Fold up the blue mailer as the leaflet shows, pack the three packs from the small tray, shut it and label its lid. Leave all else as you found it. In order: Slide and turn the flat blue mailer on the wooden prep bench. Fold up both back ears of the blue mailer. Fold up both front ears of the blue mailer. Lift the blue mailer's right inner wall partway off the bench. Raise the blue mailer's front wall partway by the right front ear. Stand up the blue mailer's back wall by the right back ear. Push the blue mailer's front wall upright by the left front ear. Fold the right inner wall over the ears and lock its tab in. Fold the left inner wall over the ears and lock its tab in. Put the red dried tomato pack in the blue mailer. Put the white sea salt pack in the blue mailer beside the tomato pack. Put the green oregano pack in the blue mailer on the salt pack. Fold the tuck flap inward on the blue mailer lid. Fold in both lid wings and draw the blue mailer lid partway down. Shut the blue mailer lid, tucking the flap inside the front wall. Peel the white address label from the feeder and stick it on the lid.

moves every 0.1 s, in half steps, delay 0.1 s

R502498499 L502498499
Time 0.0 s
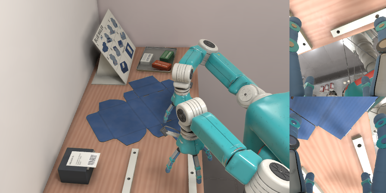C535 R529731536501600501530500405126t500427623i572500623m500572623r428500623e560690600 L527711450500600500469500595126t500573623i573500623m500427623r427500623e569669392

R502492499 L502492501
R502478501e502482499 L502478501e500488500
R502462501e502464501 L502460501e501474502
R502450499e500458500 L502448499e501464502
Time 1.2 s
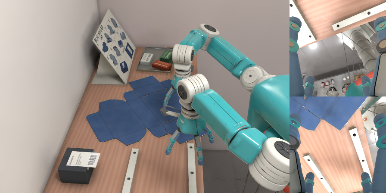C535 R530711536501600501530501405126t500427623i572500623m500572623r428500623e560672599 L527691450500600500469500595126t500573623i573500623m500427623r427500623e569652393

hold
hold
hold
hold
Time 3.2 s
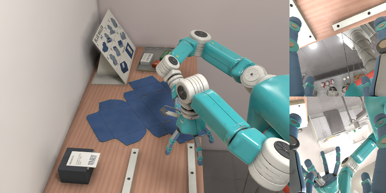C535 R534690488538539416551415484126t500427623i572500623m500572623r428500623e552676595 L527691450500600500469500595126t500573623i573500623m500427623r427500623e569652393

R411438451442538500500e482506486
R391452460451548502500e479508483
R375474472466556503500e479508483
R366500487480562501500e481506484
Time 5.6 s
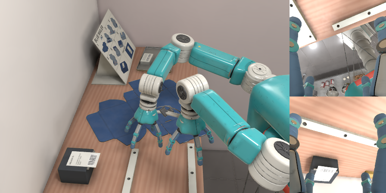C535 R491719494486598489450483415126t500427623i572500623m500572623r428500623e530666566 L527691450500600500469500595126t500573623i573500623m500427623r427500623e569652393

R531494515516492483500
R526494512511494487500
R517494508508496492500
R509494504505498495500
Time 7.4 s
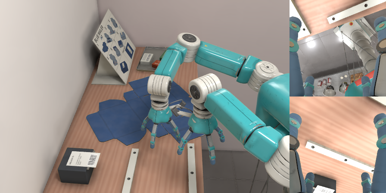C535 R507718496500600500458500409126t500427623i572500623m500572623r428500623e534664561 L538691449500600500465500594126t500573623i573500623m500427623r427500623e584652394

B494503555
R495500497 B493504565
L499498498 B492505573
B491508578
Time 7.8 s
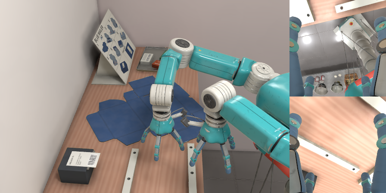C535 R507718480500600500470500404126t500427623i572500623m500572623r428500623e526664549 L544691438500600500453500588126t500573623i573500623m500427623r427500623e595652389

R502498499 L502498499 B490510583
B490512591
B492514595
B492516593
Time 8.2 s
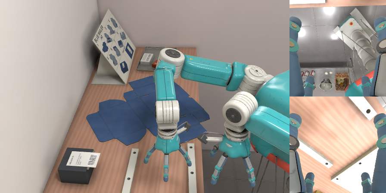C535 R511718457500600500490500400126t500427623i572500623m500572623r428500623e516664529 L556691423500600500436500577126t500573623i573500623m500427623r427500623e616652385

B492519586
B492521581
B493524573
B493526564
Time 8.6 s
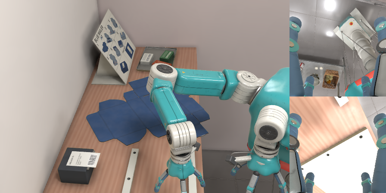C535 R520718431500600500513500401126t500427623i572500623m500572623r428500623e508664502 L570691408500600500421500561126t500573623i573500623m500427623r427500623e637652385

R500498500 B494528553
B495530542
B496532527
B497534512
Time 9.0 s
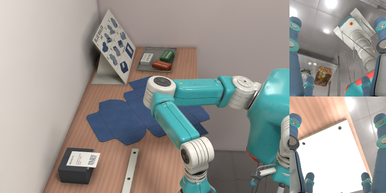C535 R528718414500600500528500404126t500427623i572500623m500572623r428500623e505664481 L582691399500600500412500548126t500573623i573500623m500427623r427500623e652652387

R499498504 L499496504 B492535508
B482535512
B468532542
B457530564
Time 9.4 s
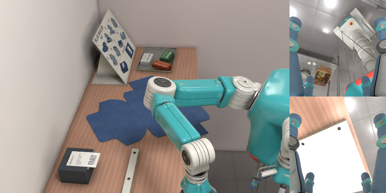C535 R529718418500600500528500404126t500427623i572500623m500572623r428500623e508664487 L583691403500600500412500548126t500573623i573500623m500427623r427500623e656652393

R506494500 B448529576
R502496499 L502498499 B441529584
B437530588
B434530591
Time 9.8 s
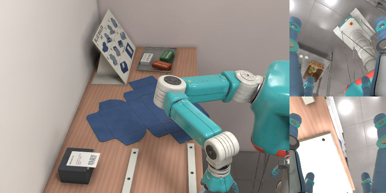C535 R549718422500600500542500409126t500427623i572500623m500572623r428500623e518664486 L604691415500600500406500534126t500573623i573500623m500427623r427500623e678652417

B435532589
B439533586
B445535580
R499500498 B454536571
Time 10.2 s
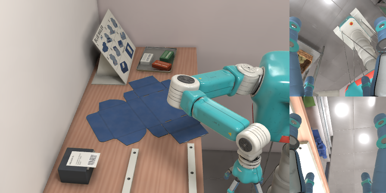C535 R570718429500600500557500418126t500427623i572500623m500572623r428500623e528664486 L626691432500600500402500517126t500573623i573500623m500427623r427500623e698652445

B466537561
B478538548
R497500497 L497500497 B487539535
B485539520
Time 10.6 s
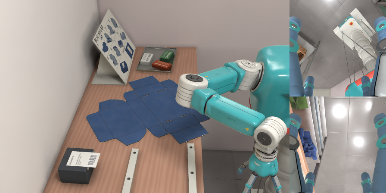C535 R580718433500600500563500422126t500427623i572500623m500572623r428500623e532664487 L635691440500600500400500510126t500573623i573500623m500427623r427500623e704652456

R499496504 B476539502
R498492515 L500494515 B465539487
L498492515 B456537478
B448535467
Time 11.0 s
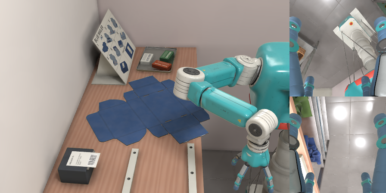C535 R574718452500600500557500418126t500427623i572500623m500572623r428500623e530664514 L629691454500600500401500517126t500573623i573500623m500427623r427500623e699652466

R499500498 B441533457
B436530451
R502494508 L502496506 B435526452
R502496501 B435522452
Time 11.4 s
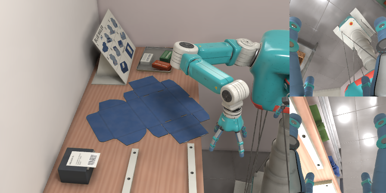C535 R565718490500600500542500409126t500427623i572500623m500572623r428500623e533664554 L620691483500600500406500534126t500573623i573500623m500427623r427500623e691652481

L499500496 B437519451
B442516457
B449512464
B458510474
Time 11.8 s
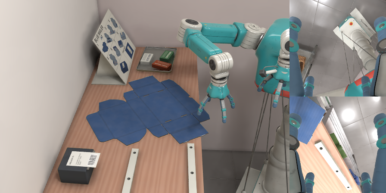C535 R564718540500600500521500402126t500427623i572500623m500572623r428500623e547664614 L616691521500600500416500553126t500573623i573500623m500427623r427500623e684652505

B469508486
R498500494 L498500494 B480507499
B492506508
B500506504
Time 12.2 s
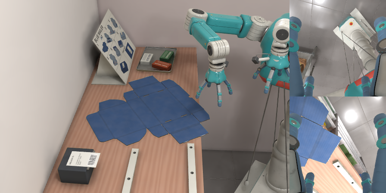C535 R566718556500600500515500401126t500427623i572500623m500572623r428500623e552664625 L617691534500600500419500559126t500573623i573500623m500427623r427500623e685652512

B504506488
B508506471
B512506456
R501496504 L501496504 B516504443
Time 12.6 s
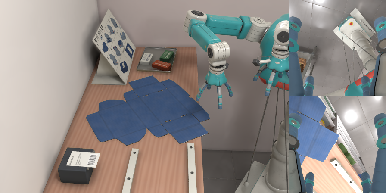C535 R563718554500600500514500401126t500427623i572500623m500572623r428500623e551664626 L614691532500600500420500560126t500573623i573500623m500427623r427500623e680652508

B520502435
R496500501 L496500499 B524501425
B527498418
L499498502 B529495414
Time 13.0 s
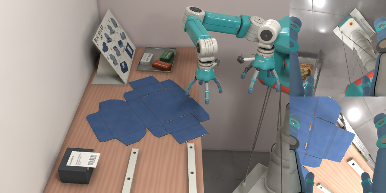C535 R552718566500600500498500400126t500427623i572500623m500572623r428500623e551664641 L598691536500600500430500571126t500573623i573500623m500427623r427500623e657652502

R499498502 B532492417
B535489426
B537486434
B538484441
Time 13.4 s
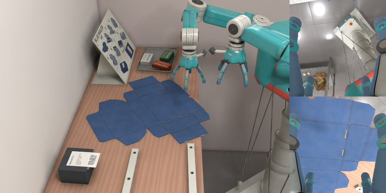C535 R538718593500600500470500405126t500427623i572500623m500572623r428500623e557664665 L574691551500600500453500588126t500573623i573500623m500427623r427500623e621652502

B537482441
B536480442
B535477446
B533475448
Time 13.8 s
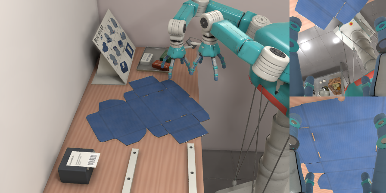C535 R528718616500600500448500414126t500427623i572500623m500572623r428500623e564664681 L553691567500600500475500597126t500573623i573500623m500427623r427500623e587652508

B531473451
B529471457
R500498500 B526468463
B522467469
